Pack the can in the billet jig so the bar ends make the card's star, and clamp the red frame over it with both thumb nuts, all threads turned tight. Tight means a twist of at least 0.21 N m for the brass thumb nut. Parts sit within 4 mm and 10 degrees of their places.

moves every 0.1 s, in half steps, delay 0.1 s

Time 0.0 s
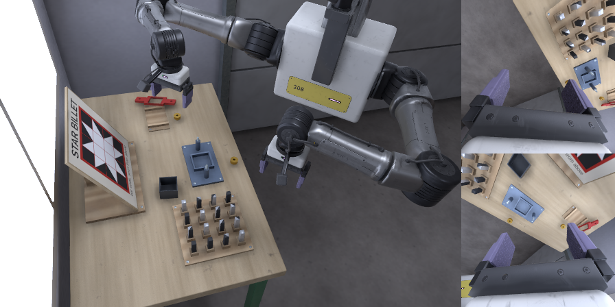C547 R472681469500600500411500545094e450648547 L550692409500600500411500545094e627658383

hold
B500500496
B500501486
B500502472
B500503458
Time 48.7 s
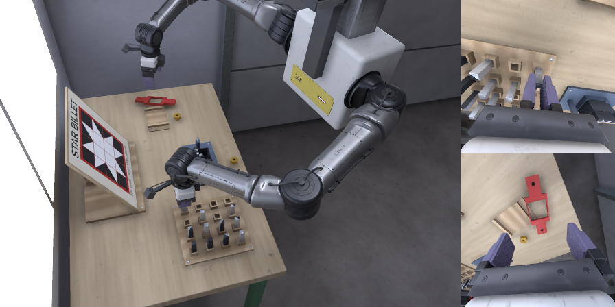C547 R445723548500600500512500599094e491656612 L483739417500600500473500596012e558682387

L500456500
L502426507
L504408520e498448493
L511420552
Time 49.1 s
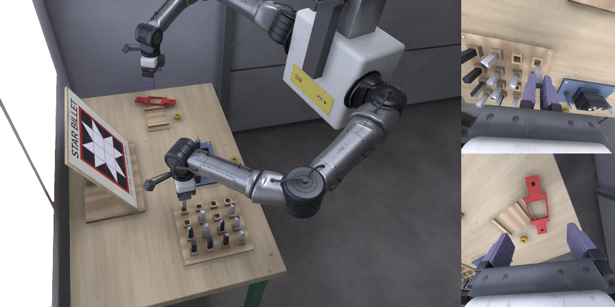C547 R445723548500600500512500599094e491656612 L484726419500600500473500596012e558675385

L517444584
L523474610
L525490617
L523500616
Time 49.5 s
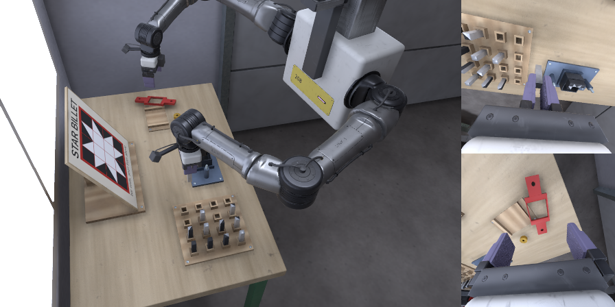C547 R445723548500600500512500599094e491656612 L488719439500600500473500596012e554672390

L523500616
L523500613e461498548
L523502605
L515510574
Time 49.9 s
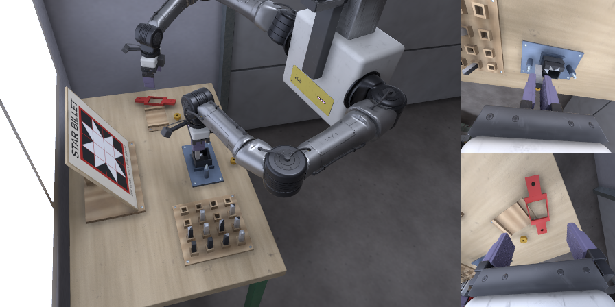C547 R445723548500600500512500599094e491656612 L493719459500600500473500596012e548673397

L510518543
L504516517
hold
hold
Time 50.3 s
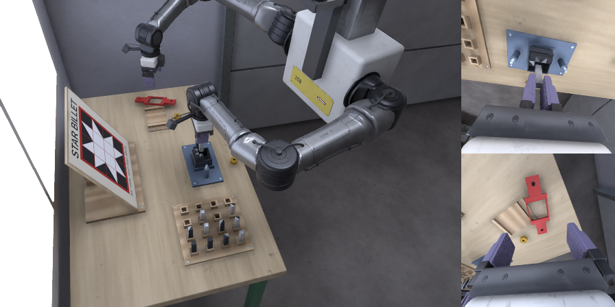C547 R445723548500600500512500599094e491657612 L495721468500600500473500596012e544674403

hold
L500512500
L500524500
L500538500
L500544500
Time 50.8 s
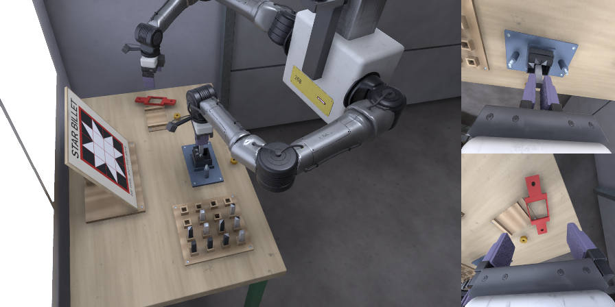C547 R445723548500600500512500599094e491657612 L494726468500600500473500596012e544677403

L500548500
L500546500
L498534496
L495522493
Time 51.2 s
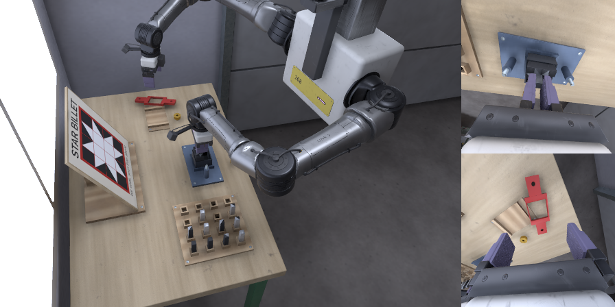C547 R445723548500600500512500599094e491657612 L494735468500600500473500596012e545682403

hold
L498504496
hold
hold
L500500500
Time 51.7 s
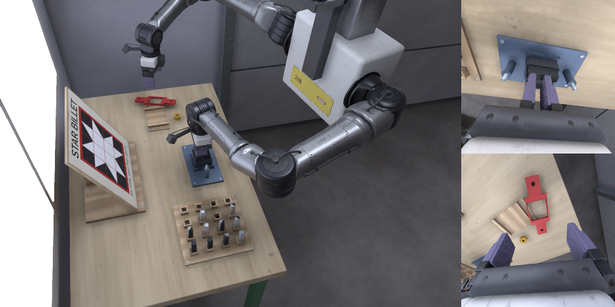C547 R445723548500600500512500599094e491657612 L494736467500600500473500596012e545683403

hold
hold
hold
L498500499500500500511
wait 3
L501498498
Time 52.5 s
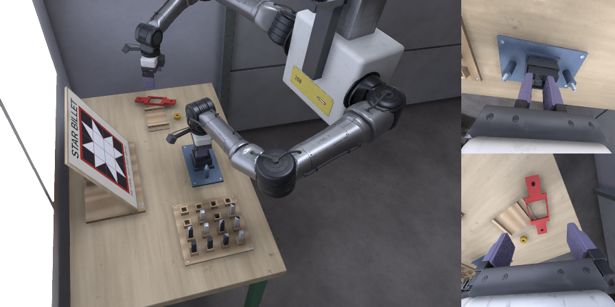C547 R445723548500600500512500599094e491657612 L494736467500600500473500596023e545683403

L502484494
L502466483
L502468446
L506482405
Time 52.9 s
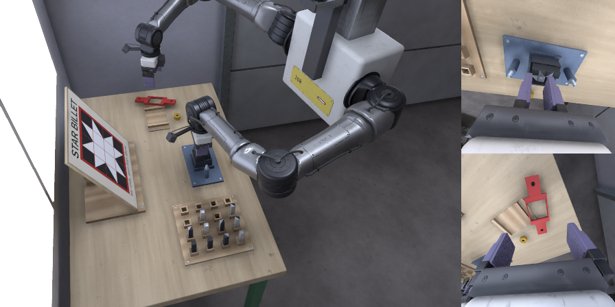C547 R445723548500600500512500599094e491657612 L494731462500600500473500596023e547680400

L513498373
L514500366e566488425
L511500369e564486433
L510500370e567490439
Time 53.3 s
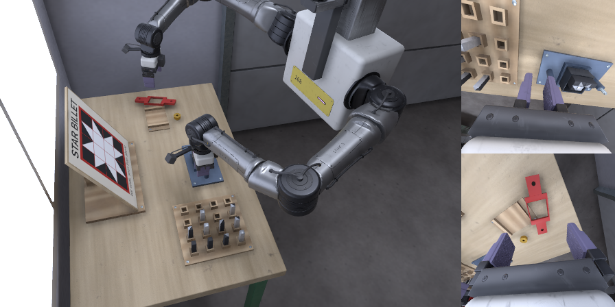C547 R445723548500600500512500599094e491657612 L496731436500600500473500596023e560678384

L510502370e566494446
L511504375e561496455
L508516406e541502472
L505532446
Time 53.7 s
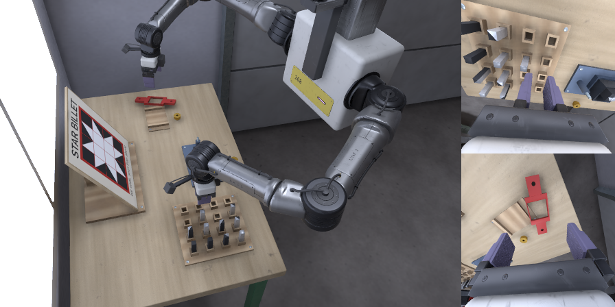C547 R445723548500600500512500599094e491657612 L498731413500600500473500596023e569677377

L501530480
hold
hold
hold
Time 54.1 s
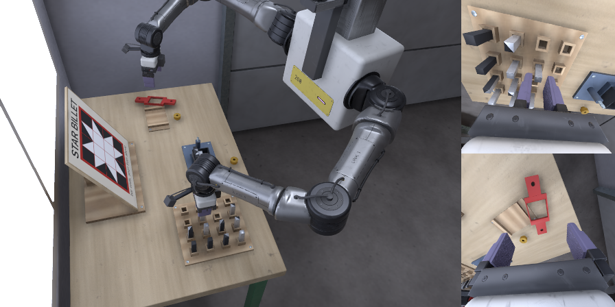C547 R445723548500600500512500599094e491657612 L498736408500600500473500596023e572679375

L500510500
L499520502
L499522502
L499512502500500500486
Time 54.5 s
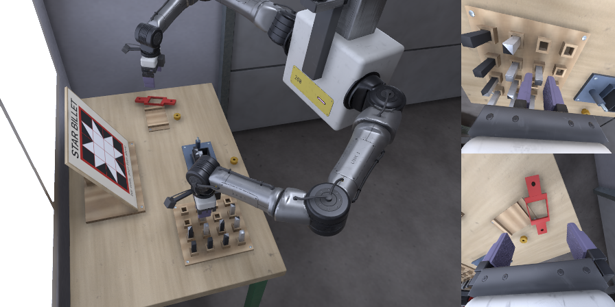C547 R445723548500600500512500599094e491657612 L498739409500600500473500596023e572681375

L500506500
hold
hold
hold
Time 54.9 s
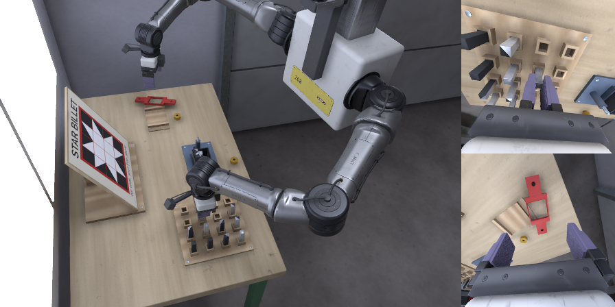C547 R445723548500600500512500599094e491657612 L498740409500600500473500596012e572681375

hold
L500496500
L500476500
L500448503
L498416517
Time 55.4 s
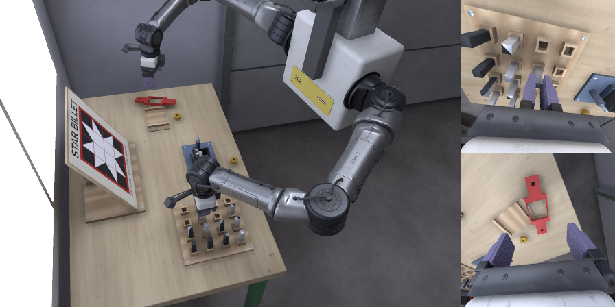C547 R445723548500600500512500599094e491657612 L498735409500600500473500596012e572679375

L495400536e487450502
L492420576e464456519
L490456608500500500500
L489486631
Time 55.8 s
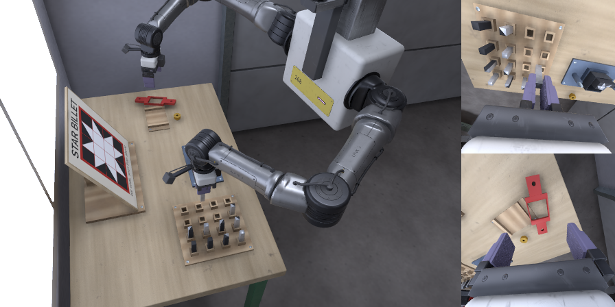C547 R445723548500600500512500599094e491657612 L497719423500600500473500596012e566671378

L489496634
L489500634
L489500634e434502570
L489500631e436500577
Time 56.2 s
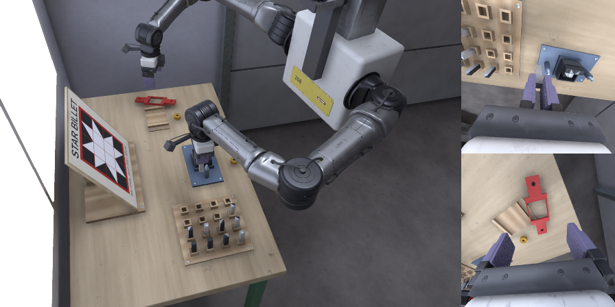C547 R445723548500600500512500599094e491657612 L495719450500600500473500596012e552672391

Re500500500 L488502623e440500578
L492510591e457506561
L497520556
L500512524
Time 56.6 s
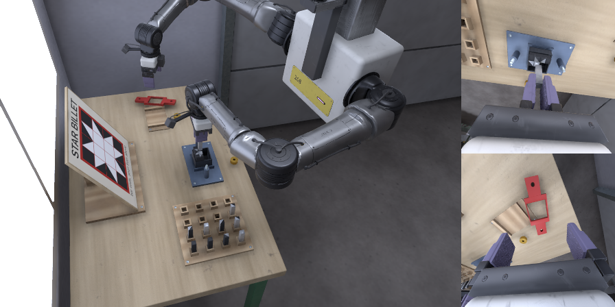C547 R445723548500600500512500599094e491657612 L494721470500600500473500596012e543673404

hold
L500500500
hold
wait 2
L498510499
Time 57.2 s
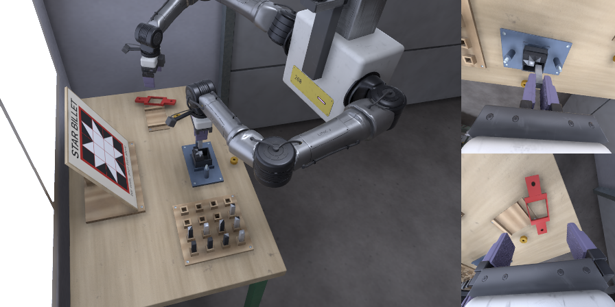C547 R445723548500600500512500599094e491657612 L494722471500600500473500596012e542674405

L500524500498500499500
L500538500
L500544500
L500548497
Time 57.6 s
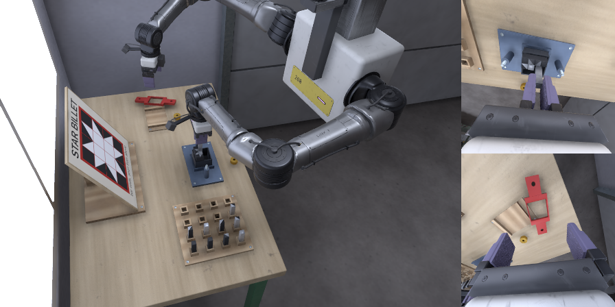C547 R445723548500600500512500599094e491657612 L494728471500600499473501596012e542678406

L501546498
L498534496
L495520493
L495508493
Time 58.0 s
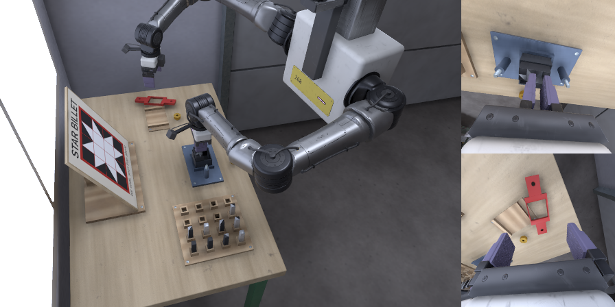C547 R445723548500600500512500599094e491657612 L494736470501600499473501596012e543682406

hold
hold
L498500499500500500511
hold
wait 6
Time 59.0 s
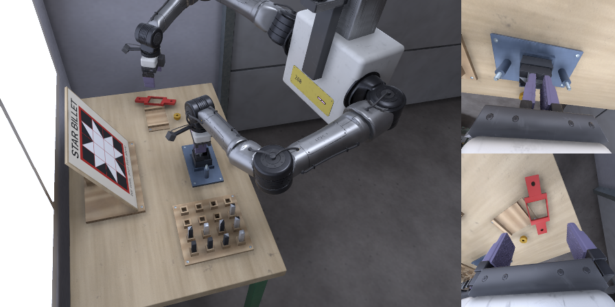C547 R445723548500600500512500599094e491657612 L493736470501600500473500596012e543682406

hold
hold
L503498500
L504480493
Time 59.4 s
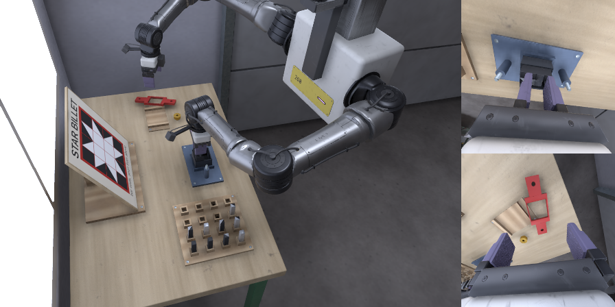C547 R445723548500600500512500599094e491657612 L493736470500600500473501596023e543682406

L511462478
L531468440e533476444
L551488402e562480411
L563500380
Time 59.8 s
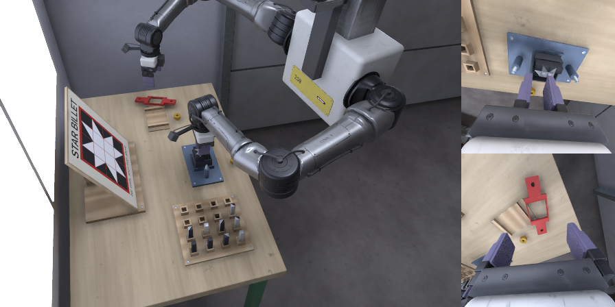C547 R445723548500600500512500599094e491657612 L499731458500600499473501596023e550678395

L565500377
L566500379500500500500
L566502379
L566502379e609490427
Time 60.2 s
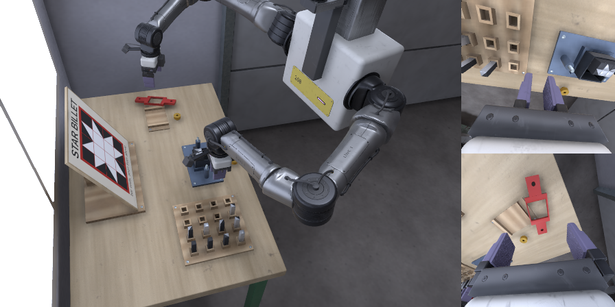C547 R445723548500600500512500599094e491657612 L512731433500600500473500596023e570677376

L559504387e602488441
L541520419e577500461
L524536454e543512482
L510528485
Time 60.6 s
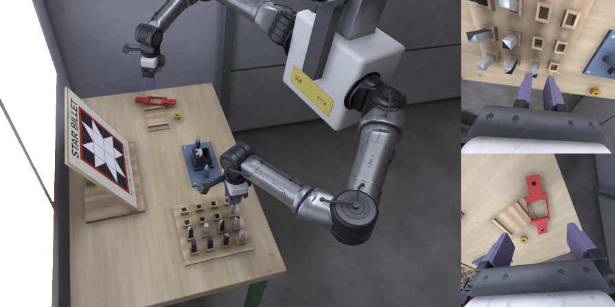C547 R445723548500600500512500599094e491657612 L521735415500600500473500596023e586677367

L501510496
hold
hold
hold
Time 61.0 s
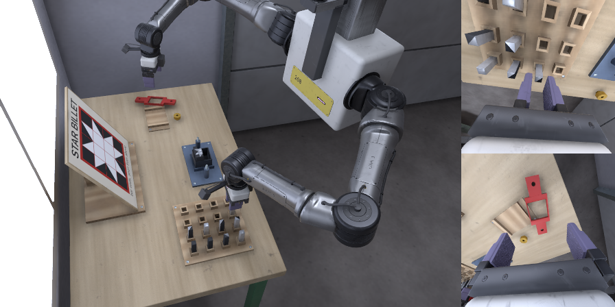C547 R445723548500600500512500599094e491657612 L521736415500600499473501596023e586678367

hold
hold
L500510500502500501500
L499520502
L500522500
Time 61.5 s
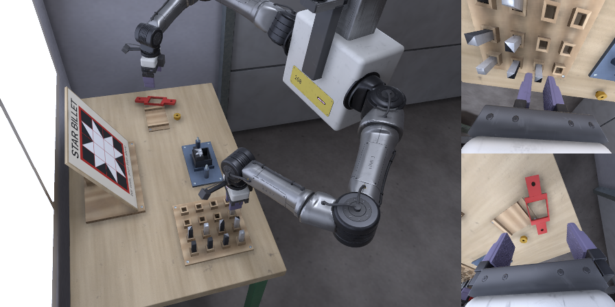C547 R445723548500600500512500599094e491657612 L521737415500600500473500596023e587679367

L497514500500500500486
L498506499
hold
hold
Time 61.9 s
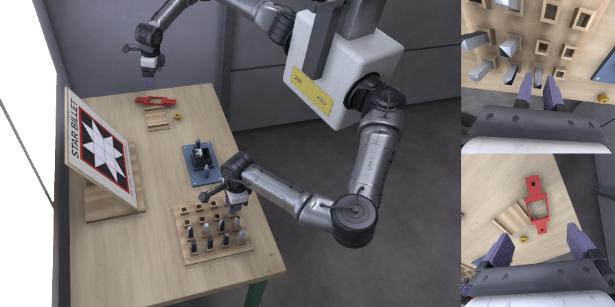C547 R445723548500600500512500599094e491657612 L521740415500600500473500596014e586680367

hold
hold
L500496500
L500474500
L497446503
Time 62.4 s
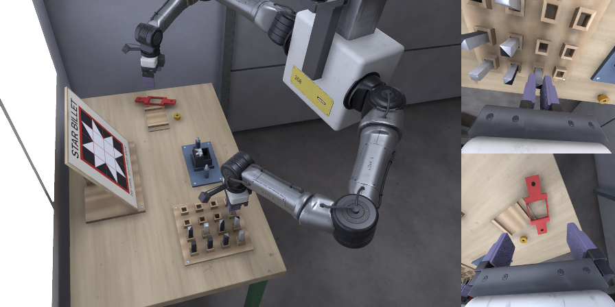C547 R445723548500600500512500599094e491657612 L521738415500600500473500596012e587679367

L491414516
L481400537
L462422573e431460530
L449458604e401474552
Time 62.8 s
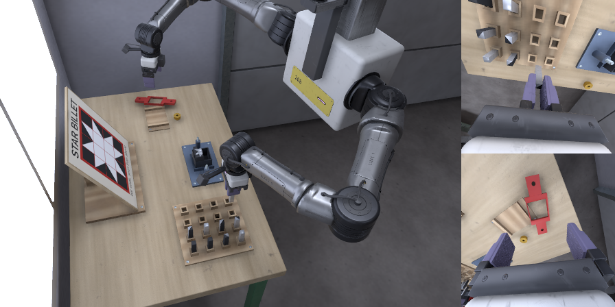C547 R445723548500600500512500599094e491657612 L518721422499600500473500596012e580671369

Re500500500 L440486623
L439496625
L437498623
L439502622
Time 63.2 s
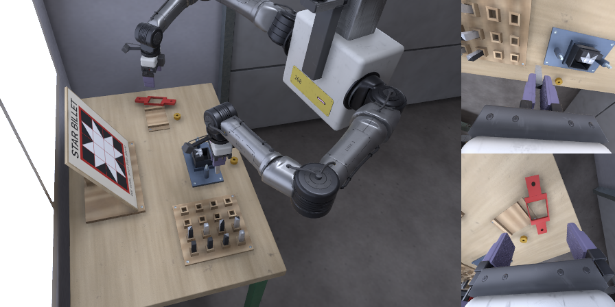C547 R445723548500600500512500599094e491657612 L505719448500600500473500596012e558670385

L440500623
L443502617
L456510587
L472518553
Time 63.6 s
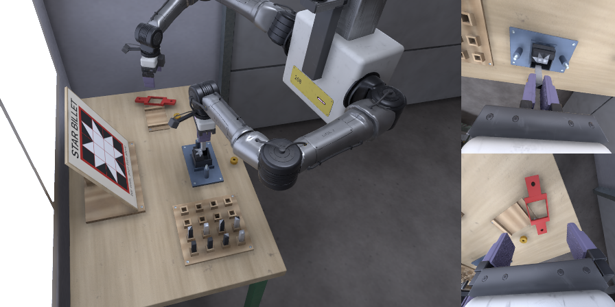C547 R445723548500600500512500599094e491657612 L494719471500600500473500596012e542671405

L489516522
hold
hold
L498500499
hold
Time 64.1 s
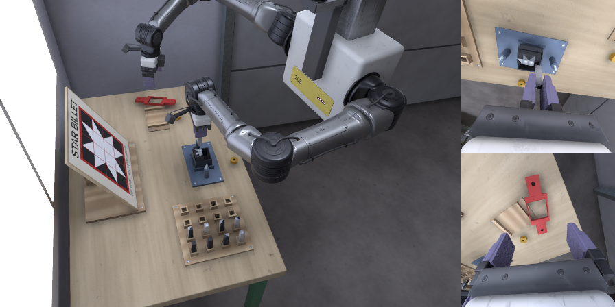C547 R445723548500600500512500599094e491657612 L493721474500600500473500596012e541673407

hold
L500508500
L500518497
L501524496
L502526494
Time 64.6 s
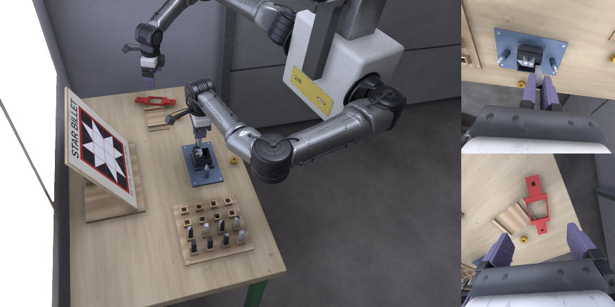C547 R445723548500600500512500599094e491657612 L493724474499600500473500596012e541675407

L501530496501500498500
L501534498
L500536500e502514501
L500536500
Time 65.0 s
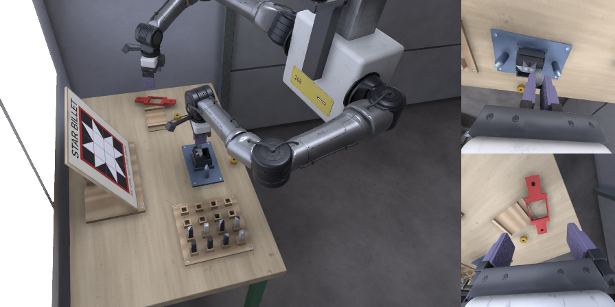C547 R445723548500600500512500599094e491657612 L493730473500600501473499596012e542678407

L496528499
L494522498
hold
L498504499
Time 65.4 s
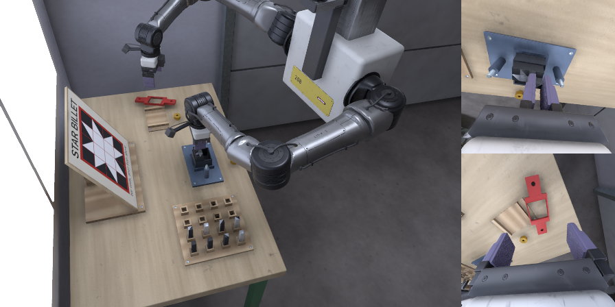C547 R445723548500600500512500599094e491657612 L492736473500600501473499596012e542681408

hold
hold
L500500500500500500511
hold
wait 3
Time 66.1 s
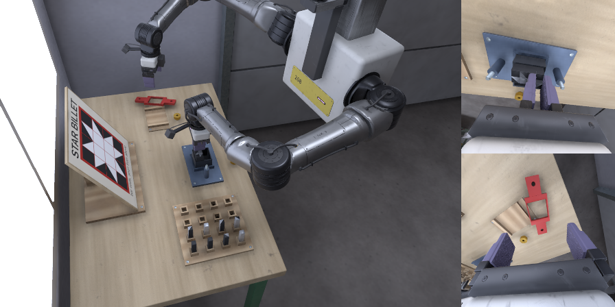C547 R445723548500600500512500599094e491657612 L492736473500600501473499596018e542681408

hold
L501488496500496500500
L503468487500492500500
L511464457500474500500
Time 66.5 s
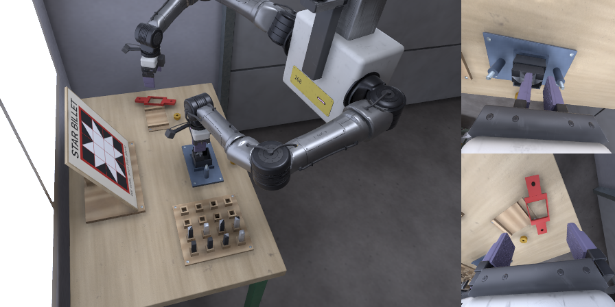C547 R445723548500600500512500599094e491657612 L492734472500600501471499596023e542679407

L523478413500446500500
L536494380500426500500e569496406
L541500365500418500500e579494404
L539502367498418499500
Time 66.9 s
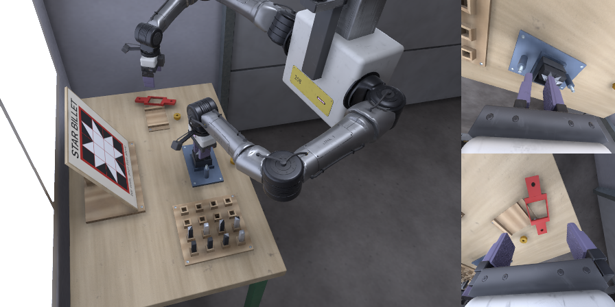C547 R445723548500600500512500599094e491656612 L498730454499600501437499577023e554678390

L538502368498418499500
L541500368500418500500
L541500368500418500500e593494433
L539502370498418499500
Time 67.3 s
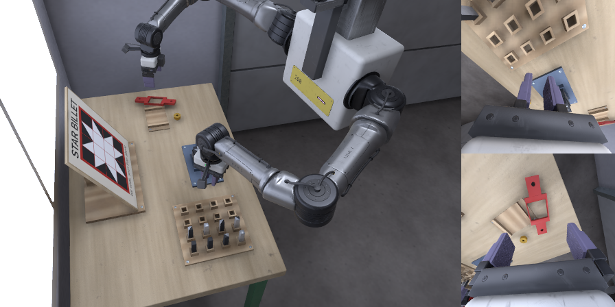C547 R445723548500600500512500599094e491656612 L505731426499600500404499529023e572678374

L537502370500420497500
L531512394501434498500
L520530432500458500500
L509534471498480499500
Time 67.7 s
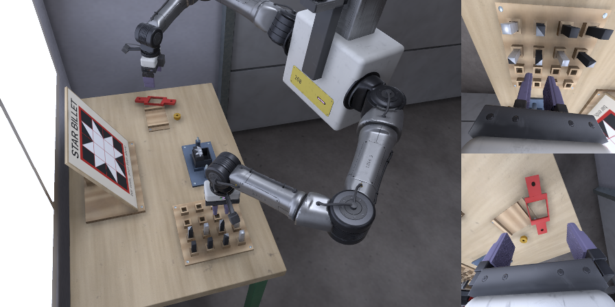C547 R445723548500600500512500599094e491657612 L512732402500600501402500478023e587679367

L502520491
hold
hold
hold
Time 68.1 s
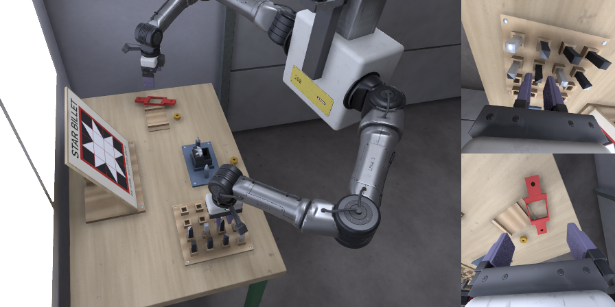C547 R445723548500600500512500599094e491656612 L513736400500600500404500473023e587680367

hold
hold
hold
L499510502
L499520502
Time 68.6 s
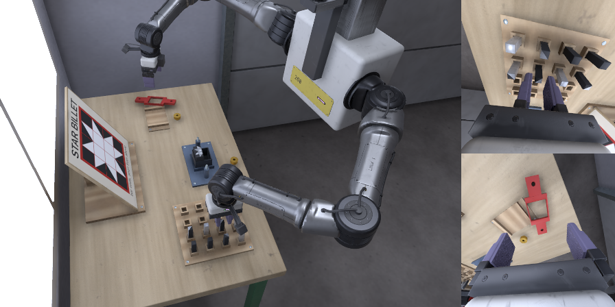C547 R445723548500600500512500599094e491656612 L513736400500600500404500473023e587680367

L499522502
L499514502499500502486
hold
hold
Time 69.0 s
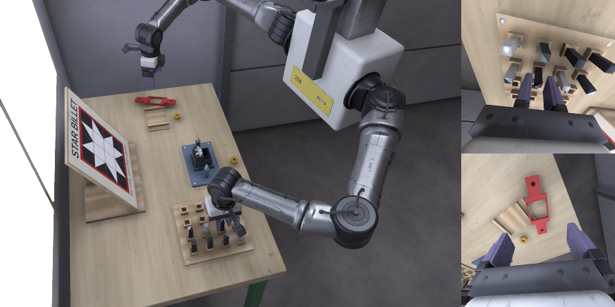C547 R445723548500600500512500599094e491656612 L513739400500600500404500473023e587682367

L500500500
hold
hold
L500496500
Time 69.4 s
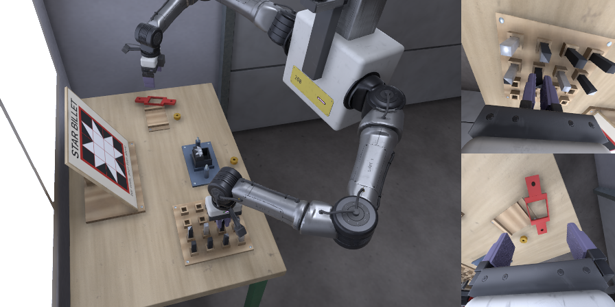C547 R445723548500600500512500599094e491656612 L513740400500600500404500473012e587682367

L500480500
L499456502e502470494
L496424507500506500500
L494406522500516500500
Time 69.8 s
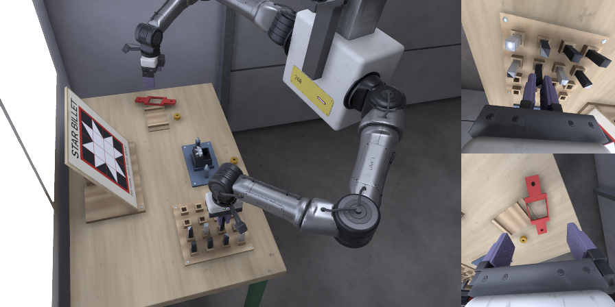C547 R445723548500600500512500599094e491656612 L513731401500600500403500474012e586677367

L487418558500540500500
L479446591500562500500
L474474612501576498500
L472490617501580498500e421492545
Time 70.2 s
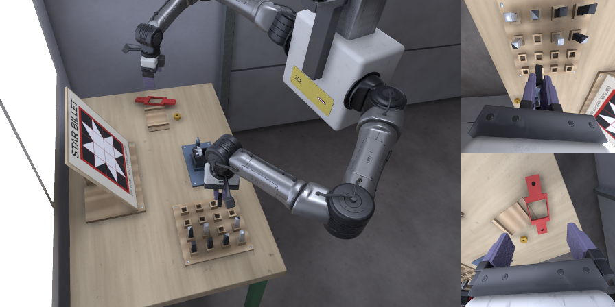C547 R445723548500600500512500599094e491656612 L509719417500600500401500513012e577672371

L473500619500582500500
L474500618500582500500
L473500619500584500500
L471500618500582500500
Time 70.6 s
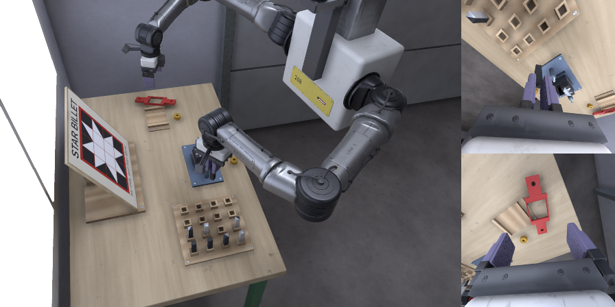C547 R445723548500600500512500599094e491657612 L504719442500600500425500566012e560672383

L474500615500580500500e427498574
L476500607500574500500e436496574
Re500502500 L483510578502554501500e457498553
L489520546502532501500e475510534
